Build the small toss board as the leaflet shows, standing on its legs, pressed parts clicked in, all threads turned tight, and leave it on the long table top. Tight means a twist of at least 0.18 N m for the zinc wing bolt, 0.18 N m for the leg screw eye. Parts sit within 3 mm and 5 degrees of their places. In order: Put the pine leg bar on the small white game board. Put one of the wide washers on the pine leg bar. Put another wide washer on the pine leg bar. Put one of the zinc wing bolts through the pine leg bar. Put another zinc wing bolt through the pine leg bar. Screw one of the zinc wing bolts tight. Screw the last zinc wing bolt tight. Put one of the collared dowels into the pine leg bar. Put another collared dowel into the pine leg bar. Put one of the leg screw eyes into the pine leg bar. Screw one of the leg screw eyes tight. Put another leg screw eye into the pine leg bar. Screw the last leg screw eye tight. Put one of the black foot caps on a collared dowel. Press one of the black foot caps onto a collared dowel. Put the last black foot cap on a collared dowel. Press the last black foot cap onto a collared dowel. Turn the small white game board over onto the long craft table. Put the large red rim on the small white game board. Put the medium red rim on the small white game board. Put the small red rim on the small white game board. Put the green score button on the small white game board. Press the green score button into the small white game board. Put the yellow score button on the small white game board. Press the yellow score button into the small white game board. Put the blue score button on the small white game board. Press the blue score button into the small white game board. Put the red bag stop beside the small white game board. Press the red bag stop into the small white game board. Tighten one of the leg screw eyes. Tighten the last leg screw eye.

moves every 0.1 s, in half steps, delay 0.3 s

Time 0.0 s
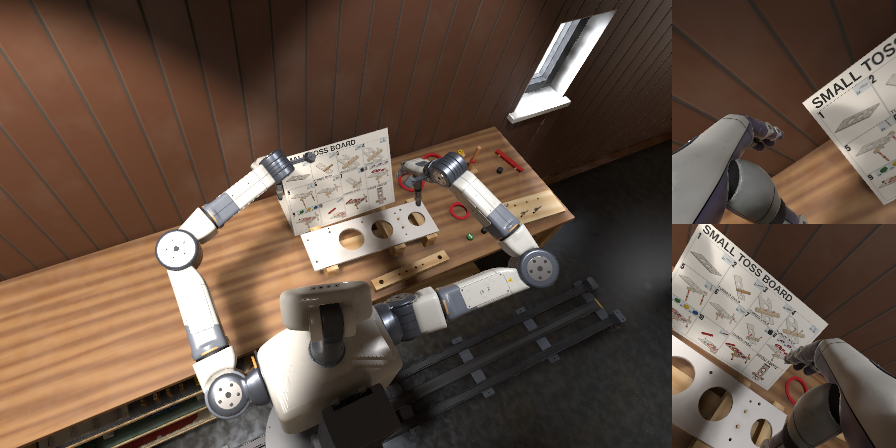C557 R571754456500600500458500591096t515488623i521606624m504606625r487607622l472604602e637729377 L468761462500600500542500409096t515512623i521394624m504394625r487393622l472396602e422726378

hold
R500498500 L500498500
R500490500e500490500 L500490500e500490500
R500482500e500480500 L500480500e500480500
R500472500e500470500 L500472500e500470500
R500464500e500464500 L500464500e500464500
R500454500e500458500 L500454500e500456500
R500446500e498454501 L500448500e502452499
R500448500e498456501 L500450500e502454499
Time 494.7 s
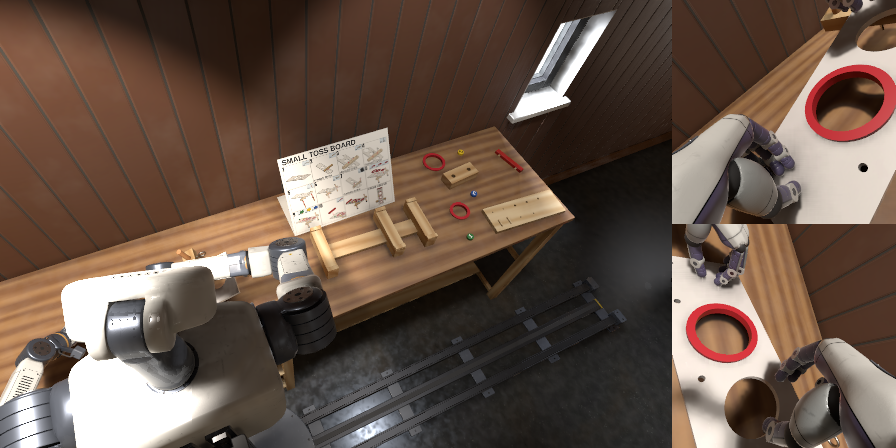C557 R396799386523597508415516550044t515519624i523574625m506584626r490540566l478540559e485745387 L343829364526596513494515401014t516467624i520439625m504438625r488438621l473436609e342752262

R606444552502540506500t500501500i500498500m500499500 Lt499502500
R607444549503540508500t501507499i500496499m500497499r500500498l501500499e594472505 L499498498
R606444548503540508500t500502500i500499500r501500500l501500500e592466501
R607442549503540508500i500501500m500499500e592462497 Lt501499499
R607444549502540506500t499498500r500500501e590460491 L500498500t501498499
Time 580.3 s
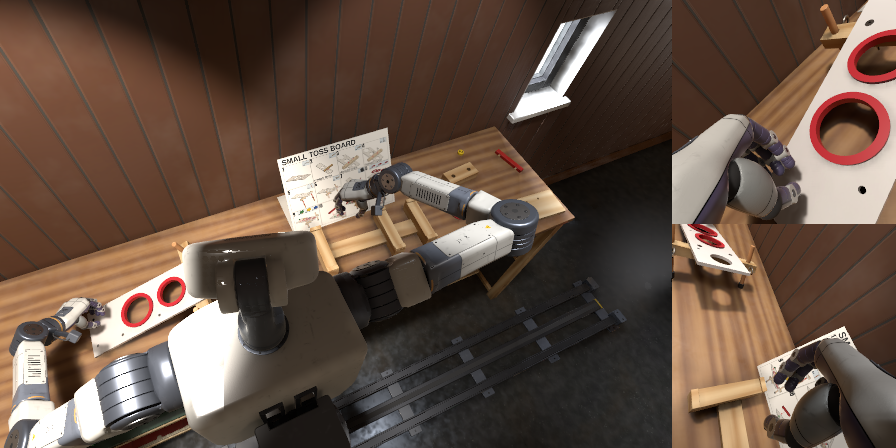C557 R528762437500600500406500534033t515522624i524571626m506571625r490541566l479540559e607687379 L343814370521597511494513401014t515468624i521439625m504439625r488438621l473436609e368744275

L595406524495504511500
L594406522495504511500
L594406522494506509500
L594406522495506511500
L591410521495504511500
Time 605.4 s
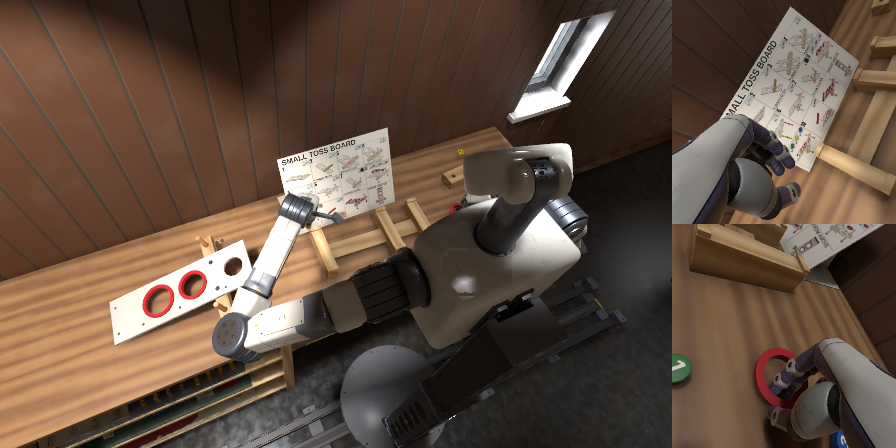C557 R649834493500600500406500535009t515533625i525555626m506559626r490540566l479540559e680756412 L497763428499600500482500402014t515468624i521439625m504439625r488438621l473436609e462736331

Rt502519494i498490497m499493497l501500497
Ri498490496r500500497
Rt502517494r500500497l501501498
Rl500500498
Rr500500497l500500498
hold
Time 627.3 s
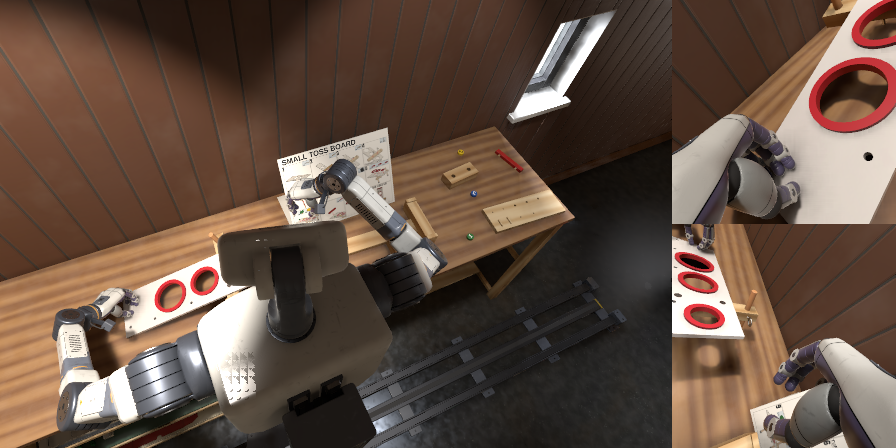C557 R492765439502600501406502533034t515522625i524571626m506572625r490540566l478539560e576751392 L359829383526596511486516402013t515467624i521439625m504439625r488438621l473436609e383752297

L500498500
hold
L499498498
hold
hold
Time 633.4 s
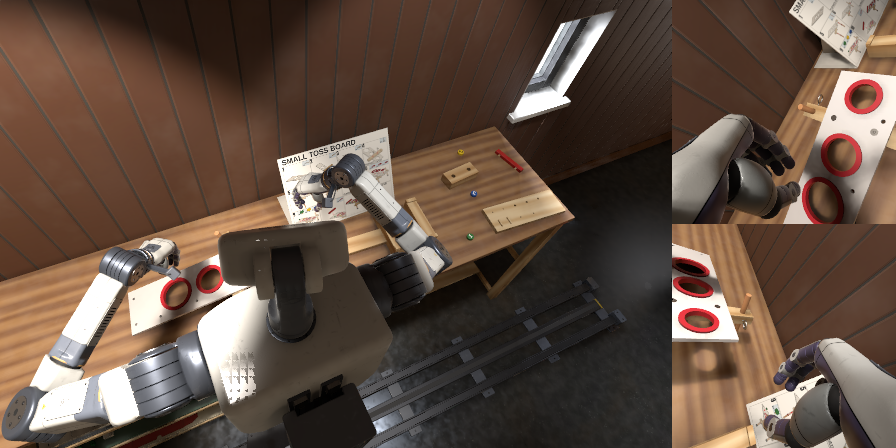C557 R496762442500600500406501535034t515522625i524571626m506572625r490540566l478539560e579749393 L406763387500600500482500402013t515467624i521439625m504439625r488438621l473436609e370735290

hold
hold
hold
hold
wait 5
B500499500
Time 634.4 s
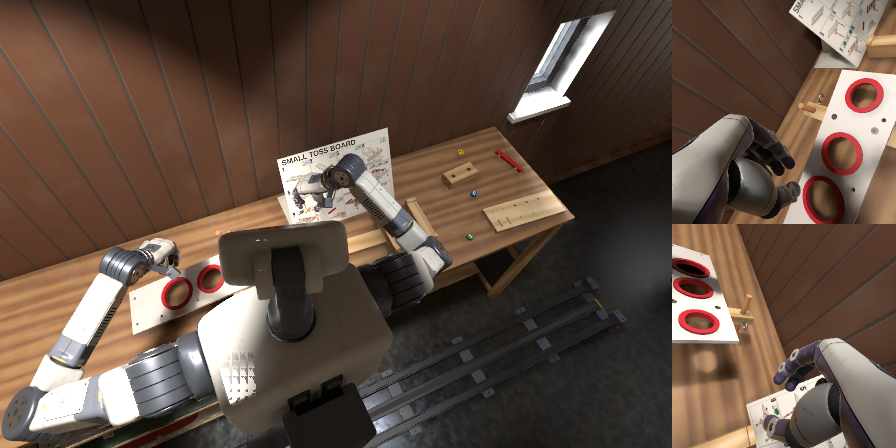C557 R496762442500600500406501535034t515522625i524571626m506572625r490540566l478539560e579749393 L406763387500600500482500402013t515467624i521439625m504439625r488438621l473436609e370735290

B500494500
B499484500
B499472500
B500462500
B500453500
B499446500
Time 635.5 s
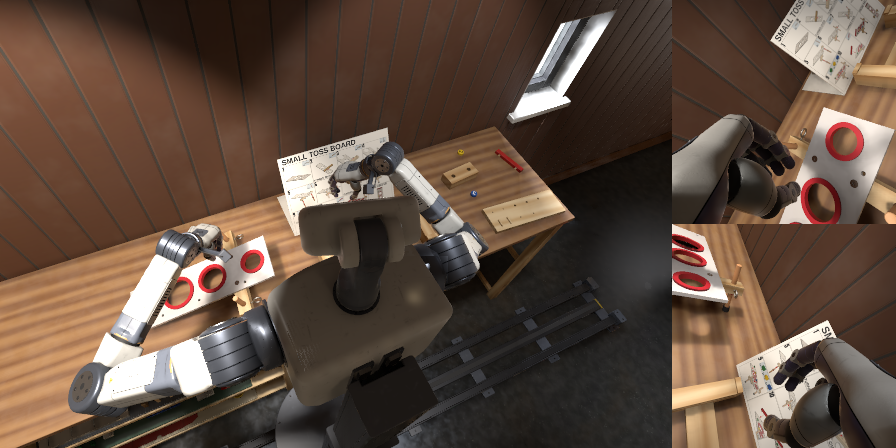C557 R526762456501600500406501535034t515522625i524571626m506572625r490540566l478539560e605749405 L436763400500600500482500402013t515467624i521439625m504439625r488438621l473436609e396735302

B499440499
B499445500
B500454500
B500462500
B500471500
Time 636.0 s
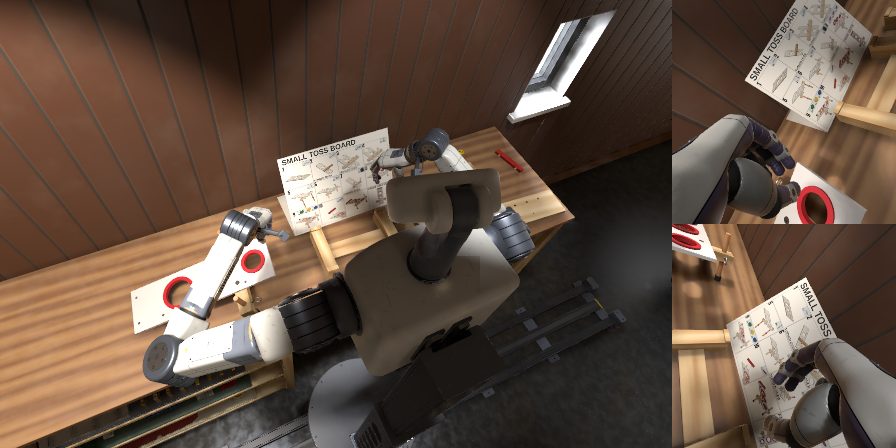C557 R558763470500600500406500535034t515522625i524571626m506572625r490540566l478539560e638749420 L468762415500600500482500402013t515467624i521439625m504439625r488438621l473436609e429735317

B500482500
B500493500
hold
hold
hold
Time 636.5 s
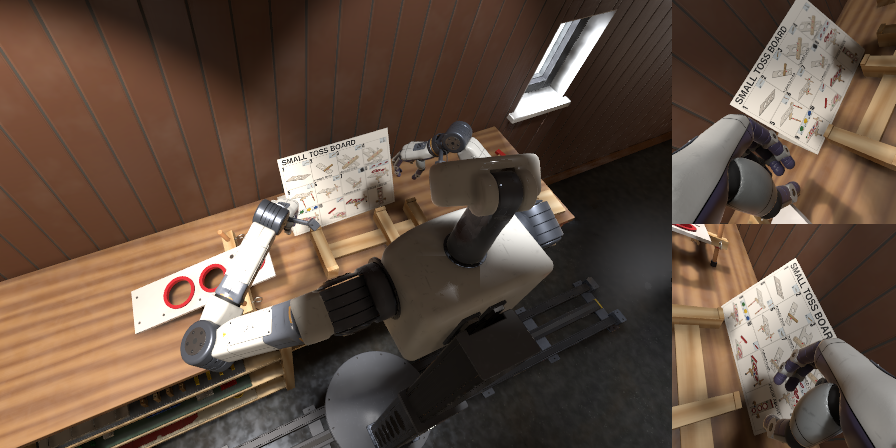C557 R574763478500600500406500535034t515522625i524571626m506572625r490540566l478539560e655749428 L483762423500600500482500402013t515467624i521439625m504439625r488438621l473436609e446735325

hold
hold
B500500500
hold
R499502498t500497500i500504500m500503500
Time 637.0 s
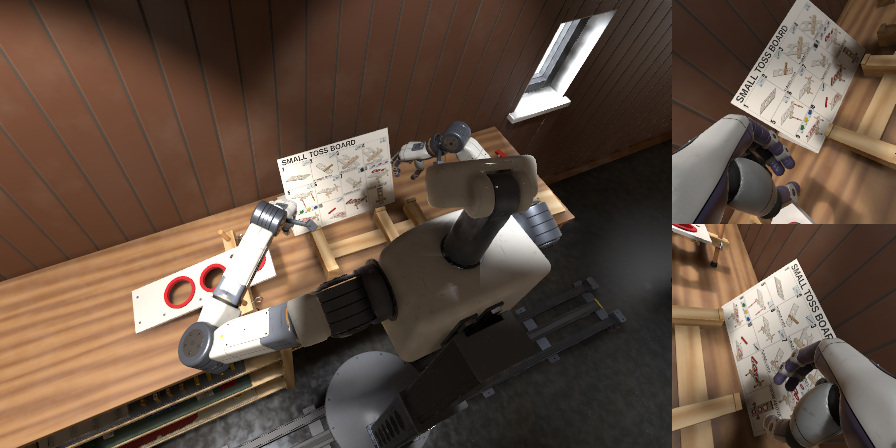C557 R572762477501600500406501535034t515522625i524571626m506572625r490540566l478539560e655749428 L482763422500600500482500402013t515467624i521439625m504439625r488438621l473436609e446735325

R512512497
R533524495
R559544492
R580562488
R593572484
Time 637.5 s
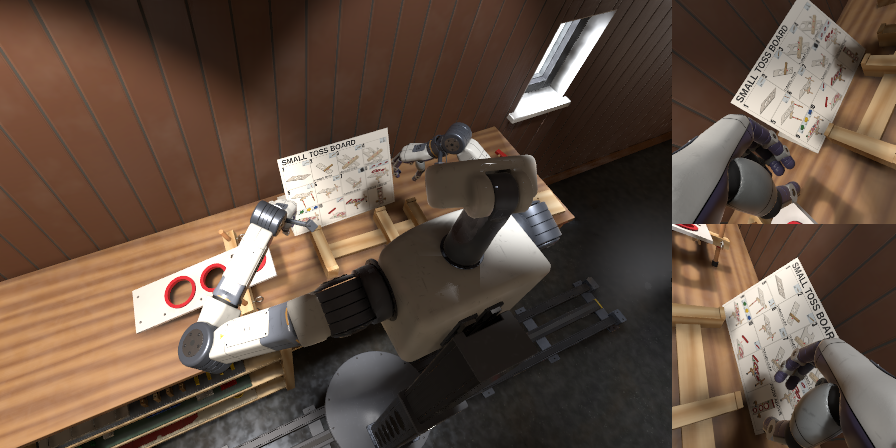C557 R574764477501600500406501535039t515520625i524574626m506574625r490540566l478539560e656749427 L482763422500600500482500402013t515467624i521439625m504439625r488438621l473436609e446735325

R593574484
R594574486e556488425
R594574486
R594574486
R595574485
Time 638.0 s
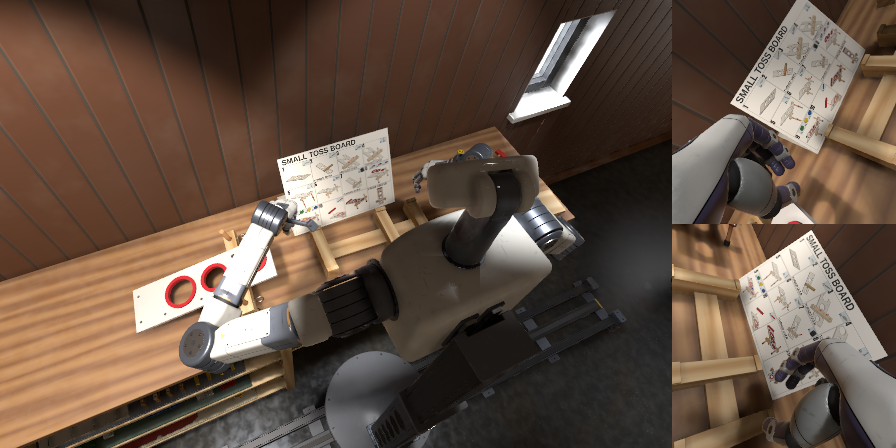C557 R595780473500600500406500535040t515520625i524575626m506575625r490540566l478539560e672747411 L482762422500600500482500402013t515467624i521439625m504439625r488438621l473436609e446735325

R594574486
R593574484
R593574484
R593574484
R594574486
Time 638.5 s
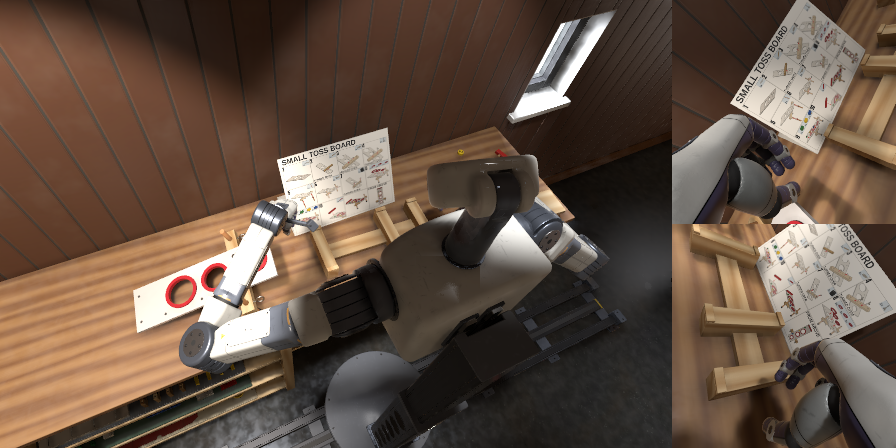C557 R620800469500600500406500535040t515519625i524575626m506575625r490540566l478539560e682743395 L482763422500600500482500402013t515467624i521439625m504439625r488438621l473436609e446735325

R587570486500500500500
R569554488
R546536494
R522518497
hold
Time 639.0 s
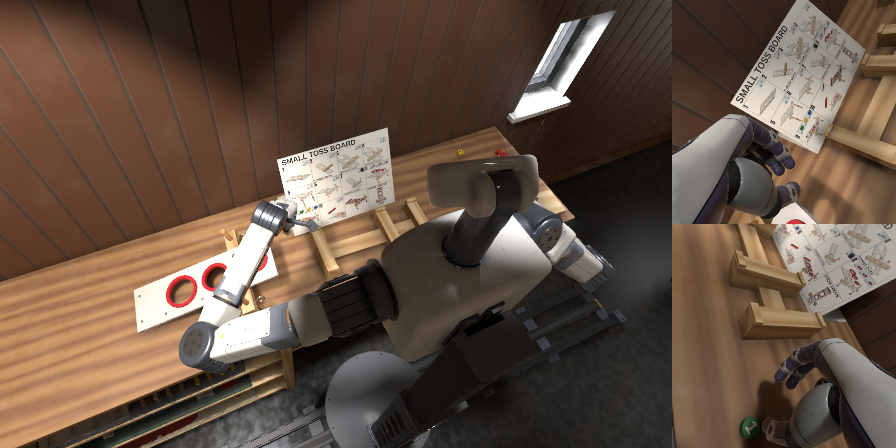C557 R643818465500600500406500535040t515519625i524575626m506575625r490540566l478539560e683743386 L482763422500600500482500402013t515467624i521439625m504439625r488438621l473436609e446735325

hold
hold
hold
hold
hold
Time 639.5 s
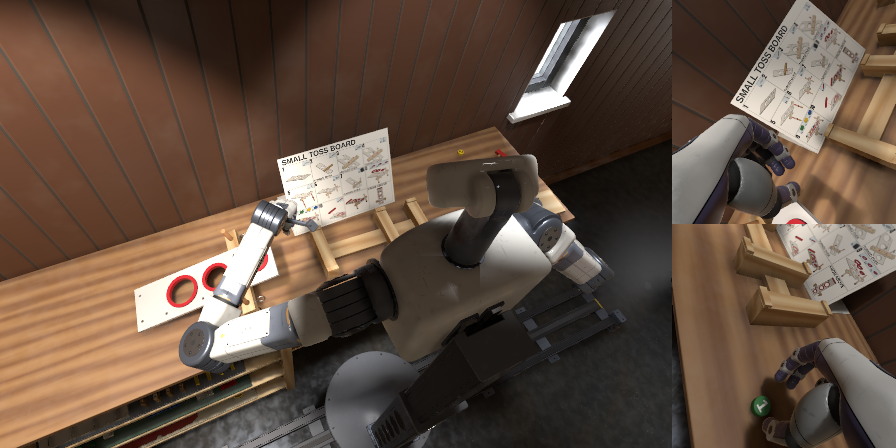C557 R647821465500600500406500535040t515519625i524575626m506575625r490540566l478539560e683744385 L482763422500600500482500402013t515467624i521439625m504439625r488438621l473436609e446735325

hold
hold
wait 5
R500510500
R500520500
R498532501
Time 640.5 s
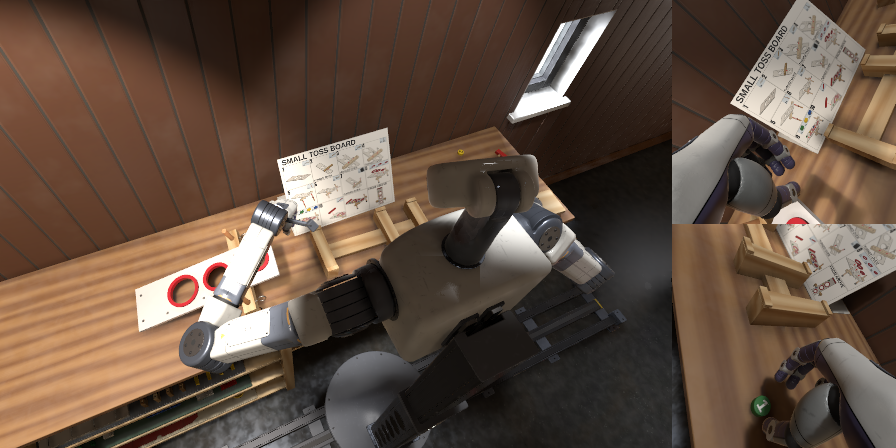C557 R647821465500600500406500535040t515519625i524575626m506575625r490540566l478539560e683744385 L482763422500600500482500402013t515467624i521439625m504439625r488438621l473436609e446735325

R498538501
R497538499
R499532498
R500522500
R502516499
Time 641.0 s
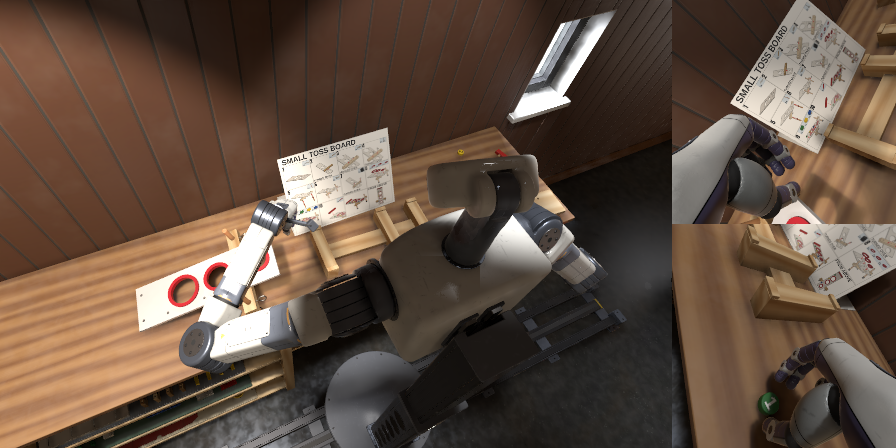C557 R647828465500600500406500535040t515519625i524575626m506575625r490540566l478539560e680747386 L482763422500600500482500402013t515467624i521439625m504439625r488438621l473436609e446735325

hold
hold
hold
R500500500t500506500i500494500m500495500
hold
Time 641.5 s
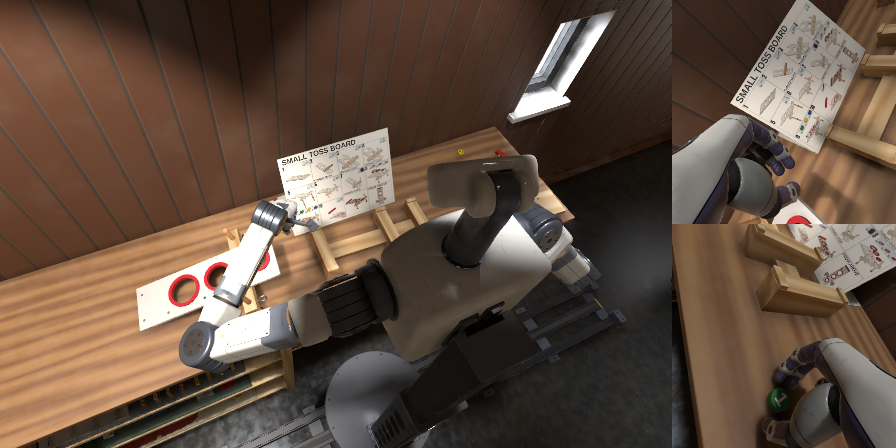C557 R647833465500600500406500535040t515519625i524575626m506575625r490540566l478539560e677749387 L482763422500600500482500402013t515467624i521439625m504439625r488438621l473436609e446735325

Rt500506500i500494500
Rt500505500i500494500m500495500
Rt500505500i500494500
Rt500505500i500494500m500495500
Rt500505500i500494500m500495500
Rt500500499i500499499
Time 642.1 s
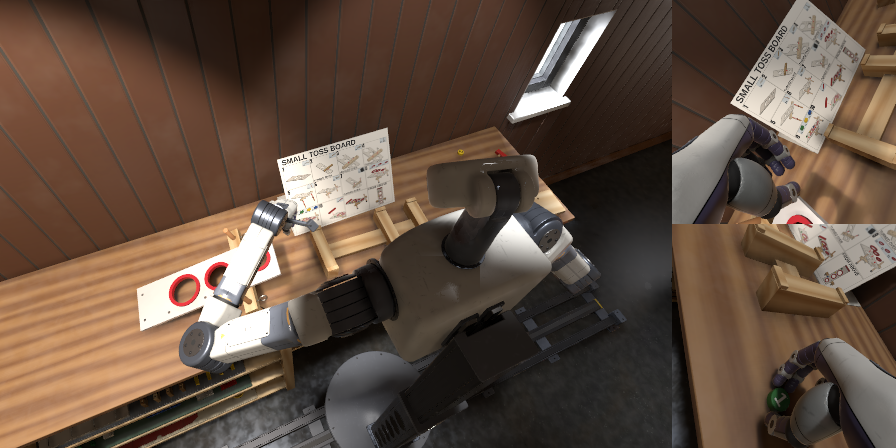C557 R647833465500600500406500535027t515526625i524567626m506569625r490540566l478539560e677749387 L482763422500600500482500402013t515467624i521439625m504439625r488438621l473436609e446735325

Rt500504499i499497499m500499500
Rt501511497i499495498m500497498r500500498l501500498
Rt502518495i498492498m500495497r500500497
Rt502519494i498490497m500493497l501500497
Rr500500497
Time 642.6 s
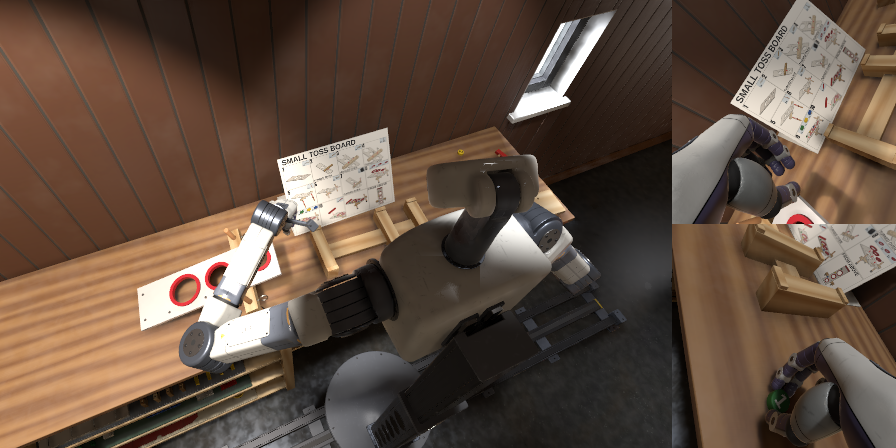C557 R647833465500600500406500535020t515528625i524563625m506564626r490540566l478539560e677749387 L482763422500600500482500402013t515467624i521439625m504439625r488438621l473436609e446735325

Rt502517495r500500497l501500497
Rm500492497r500500497
Rr500500497l500500498
Rr500500497l500500498
hold
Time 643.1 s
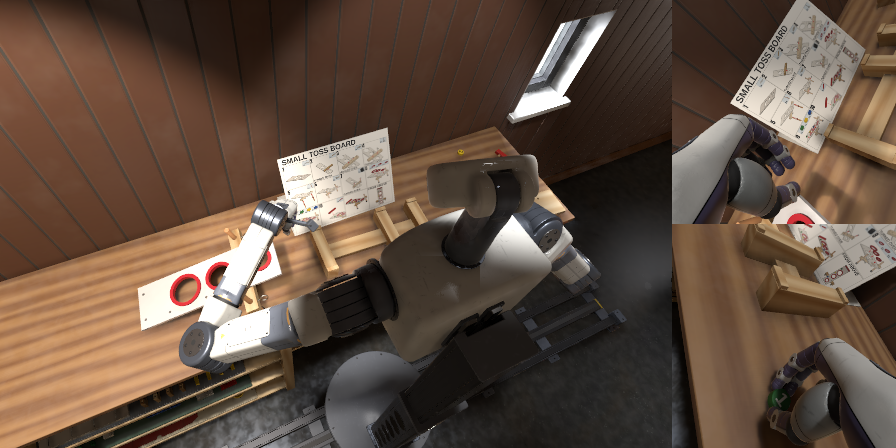C557 R647833465500600500406500535017t515531624i524562626m506564625r490540562l479539556e677749387 L482763422500600500482500402013t515467624i521439625m504439625r488438621l473436609e446735325

Rr499501498l500501498
hold
hold
Rr500501499l500501499
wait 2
Rr500502499
hold
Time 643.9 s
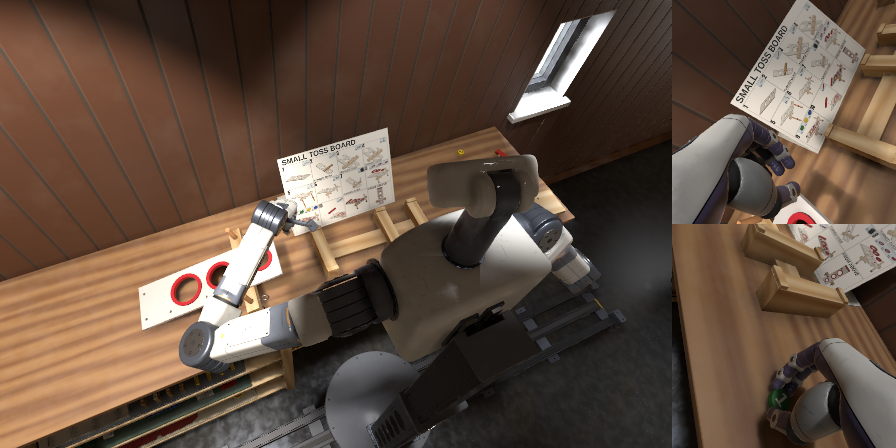C557 R647833465500600500406500535017t515531624i524562626m506564625r490541557l478541552e677749387 L482763422500600500482500402013t515467624i521439625m504439625r488438621l473436609e446735325

hold
hold
hold
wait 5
R500492500
R498482501
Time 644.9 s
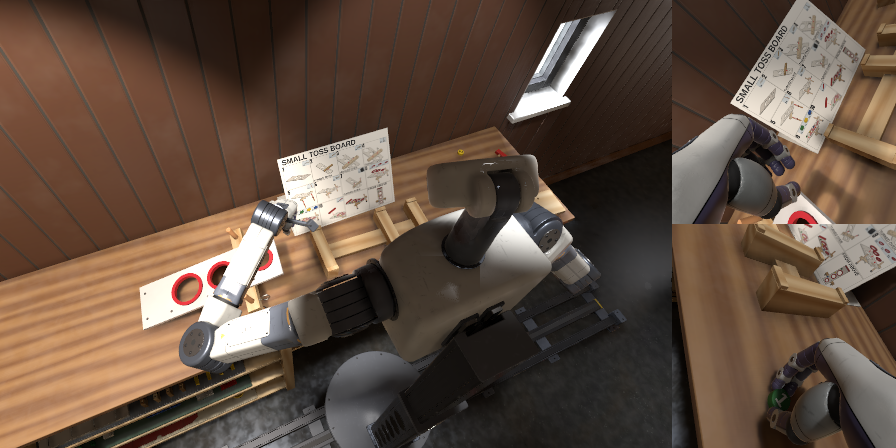C557 R647833465500600500406500535017t515531624i524562626m506564625r490543556l478541551e677749387 L482763422500600500482500402013t515467624i521439625m504439625r488438621l473436609e446735325

R490468499
R474456498501498497500
R443446497
R414440497501496494500
R396438495502496492500
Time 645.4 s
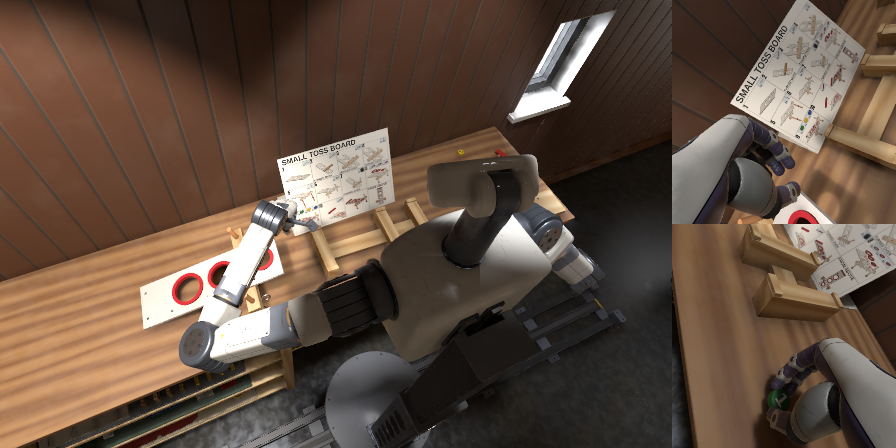C557 R645828465500600500406500535017t515531624i524562626m506564625r490543556l478541551e679748386 L482763422500600500482500402013t515467624i521439625m504439625r488438621l473436609e446735325

R390434496502496492500e493506519
R387434496503496493500e482516527
R387436496503496493500e473522535
R387436496502496492500e465526545
R387434496502496492500e452532554
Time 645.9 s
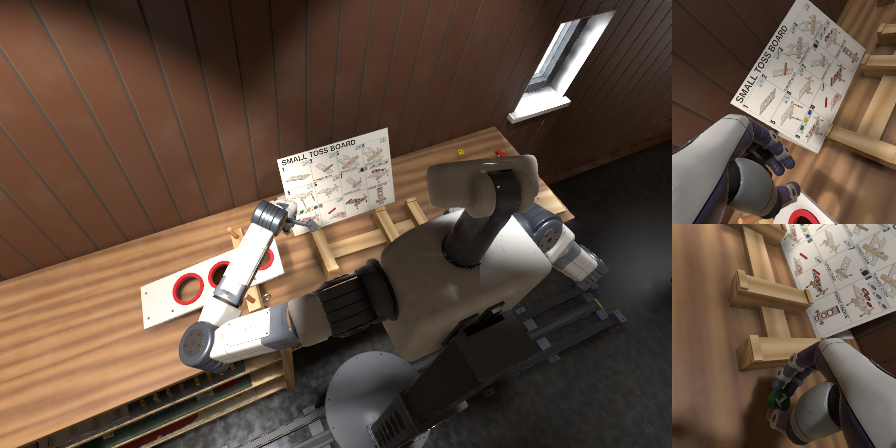C557 R622812464507600501405506531017t515531624i524562626m506564625r490543556l478541551e681746388 L482763422500600500482500402013t515467624i521439625m504439625r488438621l473436609e446735325

R386434494502496492500
R387436496502496492500
R387436496503496493500
R389436495503496493500
R386434494502496492500e392526572
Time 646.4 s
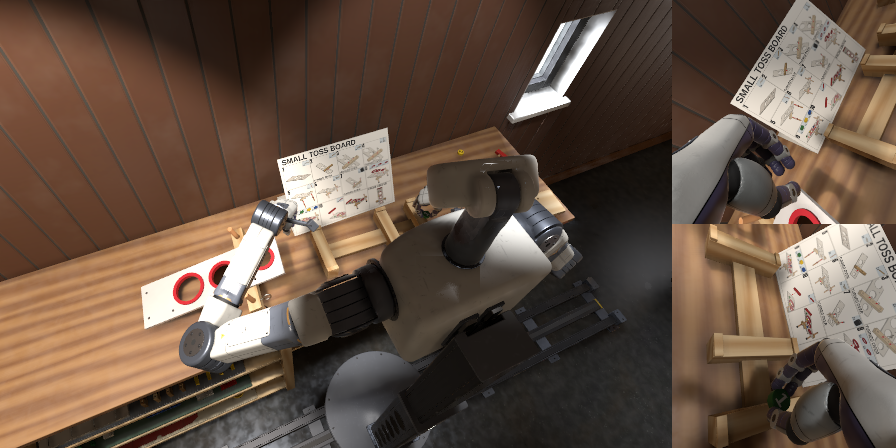C557 R593795463514599504405513528017t515531624i524562626m506564625r490543556l478541551e671753400 L482763422500600500482500402013t515467624i521439625m504439625r488438621l473436609e446735325

R387434496502496492500e382518571
R386436494502494492500e375508568
R386436494502494492500
R387434496502496492500
R391436495503496493500
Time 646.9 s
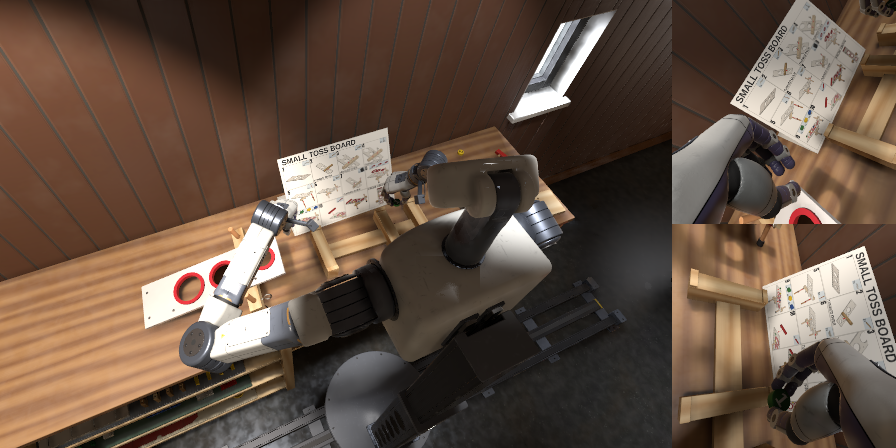C557 R564779462521597507405519525017t515531624i524562626m506564625r490543556l478541551e646760419 L482763422500600500482500402013t515467624i521439625m504439625r488438621l473436609e446735325

R415450494501496494500
R443468497
R473484499502500499500
R492494498
hold
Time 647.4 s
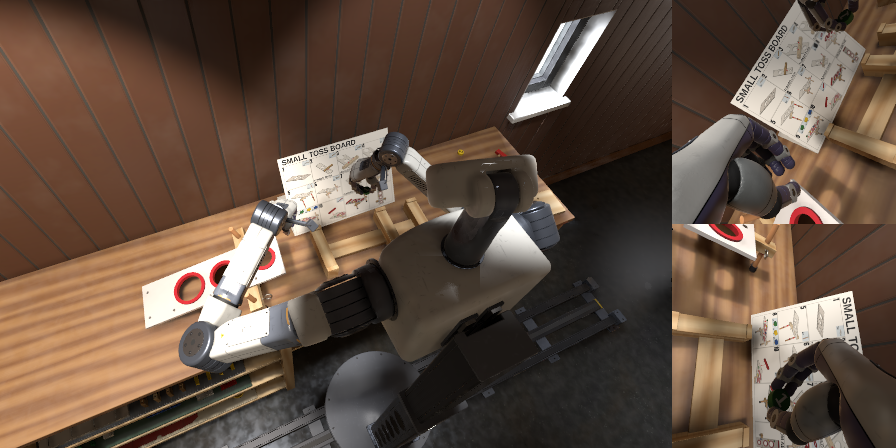C557 R539764461528596509406525522017t515531624i524562626m506564625r490543556l478541551e615755433 L482763422500600500482500402013t515467624i521439625m504439625r488438621l473436609e446735325

hold
hold
hold
hold
B500502500
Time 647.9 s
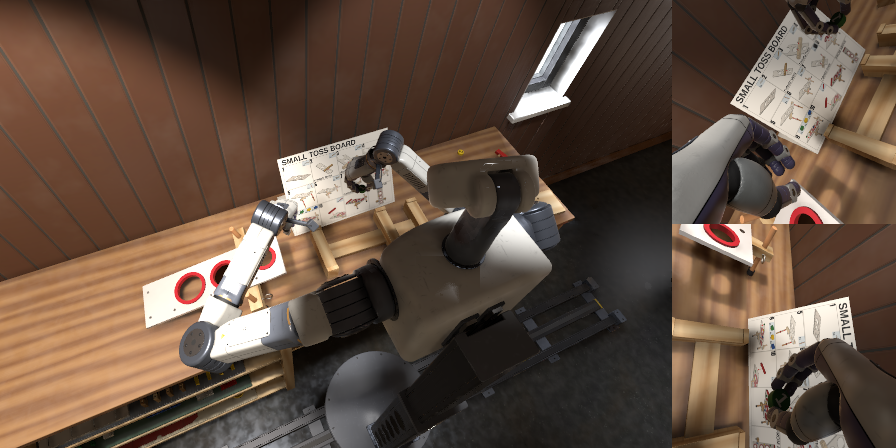C557 R536762461528596510406525522017t515531624i524562626m506564625r490543556l478541551e611754435 L482763422500600500482500402013t515467624i521439625m504439625r488438621l473436609e446735325

Rt501516495i499491497 B500508500
R500500500 B500516500
B500524500
B500531500
B500537500
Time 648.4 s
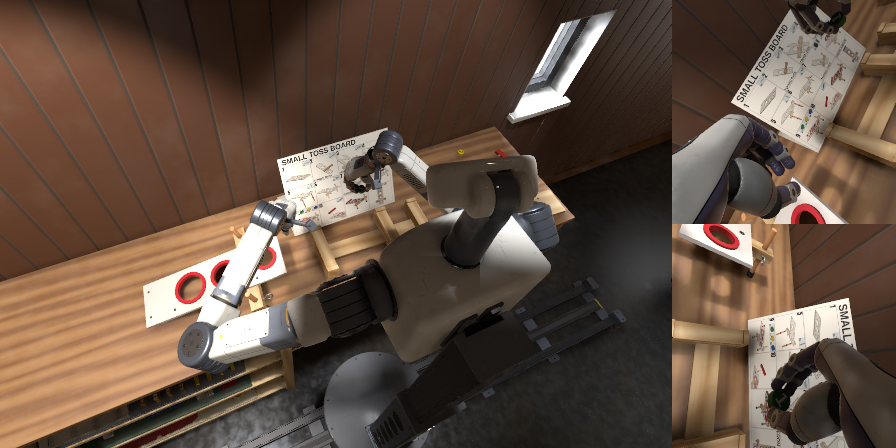C557 R535762460528596510406525522017t515531624i524562625m506564625r490543556l478541551e610754434 L481762421500600500482500402013t515467624i521439625m504439625r488438621l473436609e445735324

B501543500
B501548500
R498500501499500498500 B500554500
B500559500
B501562500
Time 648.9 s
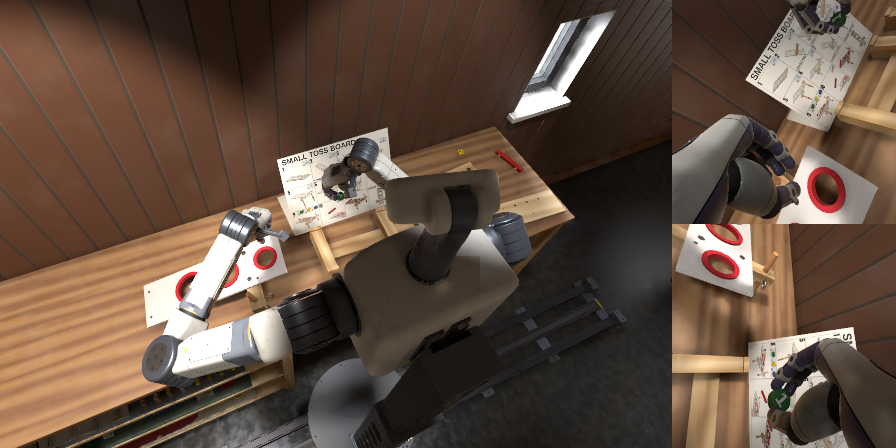C557 R517762452528596510406525522017t514531624i524562625m506564625r490543556l478541551e594754426 L462762413500600500482500402013t515467624i521439625m504439625r488438621l473436609e428735317

R496500498 B501566500
B500569500
B500569500
B501570500
B501570500
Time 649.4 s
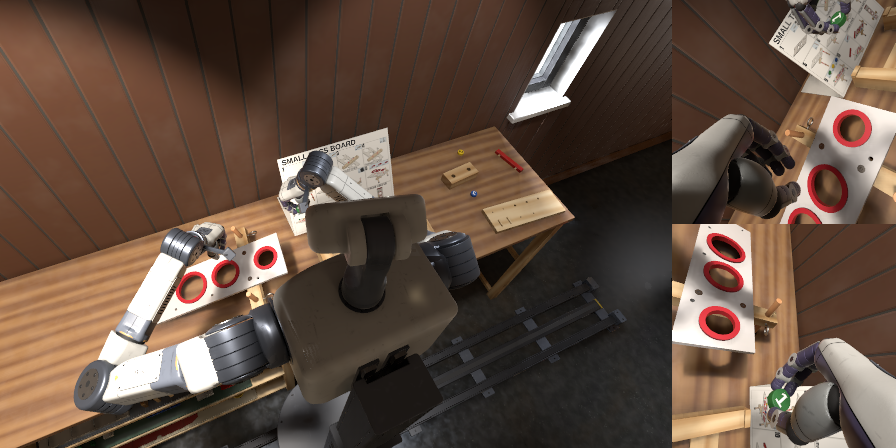C557 R486762438528595509406526522017t514531624i524562625m506564625r490543556l478541551e564754413 L431763399500600500482500402013t515467624i521439625m504439625r488438621l473436609e398735303

B500570500
B501569500
B501566500
Rt503516495 B500563500
B501560500
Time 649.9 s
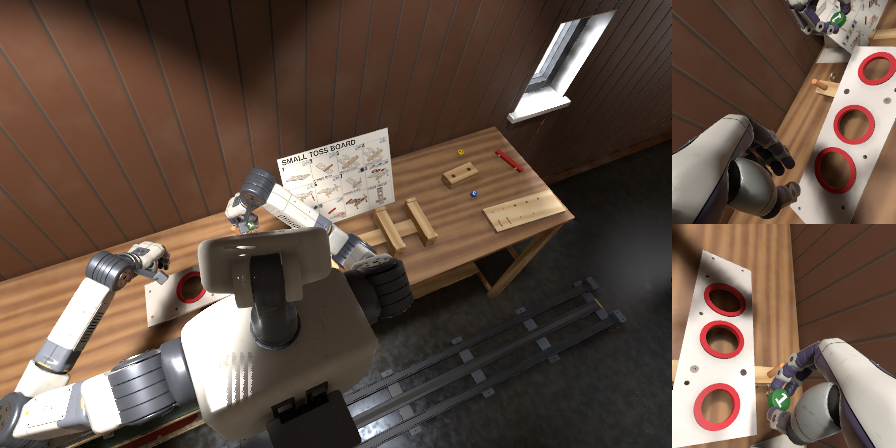C557 R450762421528595509406526522017t514531624i524562625m506564625r490543556l478541551e528754396 L396763382500600500482500402013t515467624i521439625m504439625r488438621l473436609e363735287

B501554500
B500549500
B500544500
B500538500
B500531500
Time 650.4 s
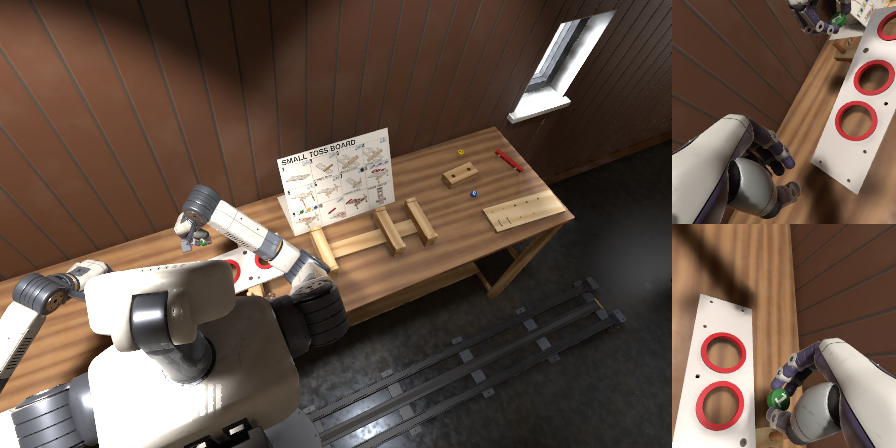C557 R420762407529595509406526522017t515531624i524562625m506564625r490543556l478541551e498754382 L366763368500600500482500402013t515467624i521439625m504439625r488438621l473436609e332735273

B501524500
B501517500
B500510500
hold
hold
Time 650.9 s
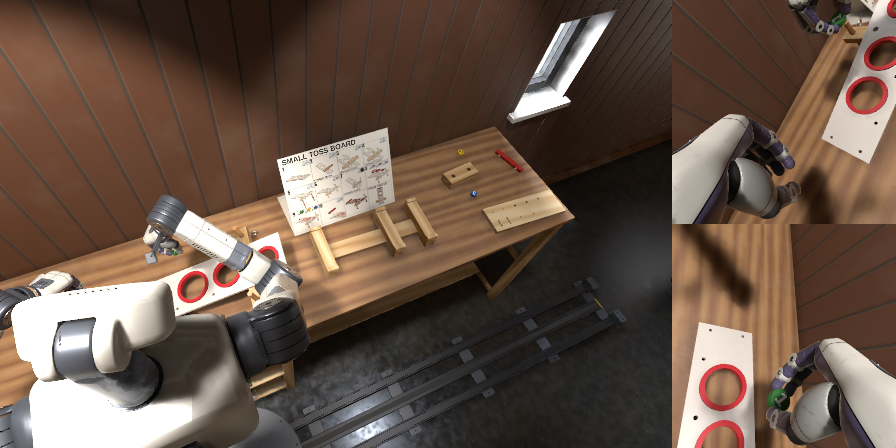C557 R404762400529595509406526522017t515531624i524562625m506564625r490543556l478541551e480754374 L349763361500600500482500402013t515467624i521439625m504439625r488438621l473436609e314735264

hold
hold
hold
hold
hold
